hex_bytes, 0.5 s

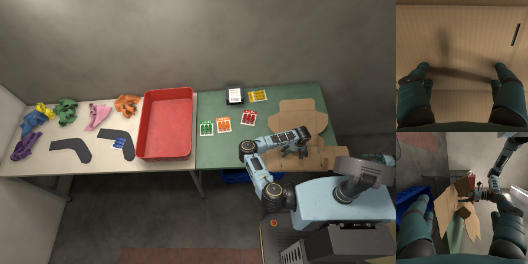R 692 1314 509, -98 17 4, -17 -98 1, 112, tips 19 -67 131, 19 66 131, -19 66 131, -19 -66 131. L 373 1375 623, 0 100 0, -100 0 4, 112, tips 19 66 131, 19 -66 130, -19 -66 131, -19 66 131. Base. Camera 1390, -13 85 51, 99 15 0

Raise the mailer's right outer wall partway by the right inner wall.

7E8877A0982E80880400080080080080080080080080080080080080080080080080080080018180080080080080380F800800800800800800800800800
